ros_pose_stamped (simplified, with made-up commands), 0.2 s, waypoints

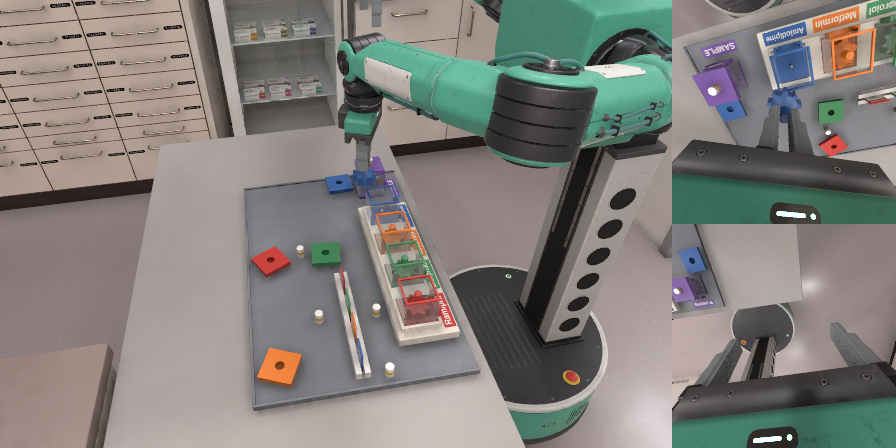R 416 -269 316, 0 0 -100, 0 -100 0, 110. L 518 101 162, 1 0 -100, 44 90 0, 12. Base. Camera 709 896 716, -12 -74 -66, -98 19 -3
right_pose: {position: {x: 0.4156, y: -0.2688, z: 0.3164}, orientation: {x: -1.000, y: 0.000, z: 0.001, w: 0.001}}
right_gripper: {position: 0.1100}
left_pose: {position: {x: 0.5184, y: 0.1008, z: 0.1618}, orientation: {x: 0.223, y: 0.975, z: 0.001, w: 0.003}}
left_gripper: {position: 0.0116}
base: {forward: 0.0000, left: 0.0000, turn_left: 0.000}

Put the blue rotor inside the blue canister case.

right_pose: {position: {x: 0.4158, y: -0.2687, z: 0.3165}, orientation: {x: -1.000, y: 0.000, z: 0.001, w: 0.001}}
left_pose: {position: {x: 0.4905, y: 0.1203, z: 0.1507}, orientation: {x: 0.228, y: 0.974, z: -0.002, w: 0.000}}
left_gripper: {position: 0.0068}
base: {forward: 0.0000, left: -0.0001, turn_left: 0.000}
